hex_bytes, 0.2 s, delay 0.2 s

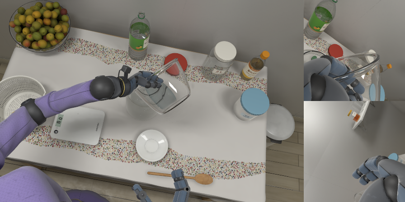R 78 626 58, -32 -8 94, 89 31 33, 83, tips 17 -11 104, 26 92 107, 7 92 107. L 110 864 397, 97 18 -17, -2 -62 -78, 0, tips 18 -39 102, 26 -54 107, 7 -54 107. Camera 2046, 10 93 36, 99 -10 0

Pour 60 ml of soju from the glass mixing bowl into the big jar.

8008008008008008000008008008008008008008008008008008008007F28087E8FFF800800800800800800800800800
